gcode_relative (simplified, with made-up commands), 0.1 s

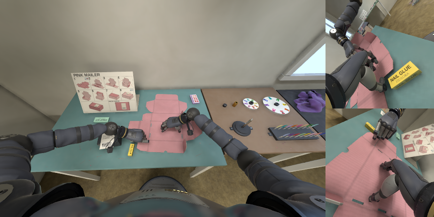R 466 -42 815, 1 3 -100, 3 100 3, 96, tips 16 -12 123, 21 106 124, 4 107 126, -12 107 121, -27 103 103. L 384 146 811, 15 -21 -97, 14 97 -19, 31, tips 16 -15 108, 16 -78 107, 6 -44 74, -10 -40 66, -22 -39 60. Base. Head 2 52. Camera 123 4 1499, 62 2 -79, 3 -100 0

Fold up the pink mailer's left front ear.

T1 G91 G1 X0.0 Y0.0 Z0.0 A0.0 B0.0 C0.0 S88.0
T2 G91 G1 X1.0 Y-3.6 Z8.2 A0.0 B0.0 C0.0 S29.1
